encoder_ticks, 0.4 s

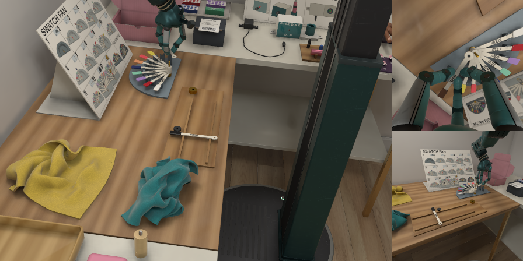R joints 23 28 50 -31 -103 -51, 420 -204 80, 0 0 -100, 89 46 0, 12, tips 0 -15 153, 12 7 152, -11 7 152. Torso joints 834. Base. Camera 196 1151 766, 6 -80 -60, -99 -13 7
2311,2363,2613,1699,872,1467,12,0,-15,153,12,7,152,-11,7,152,834,0,0,2048

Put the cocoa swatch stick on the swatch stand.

2311,2376,2586,1704,881,1485,0,0,-9,150,11,3,151,-10,3,151,834,0,0,2048
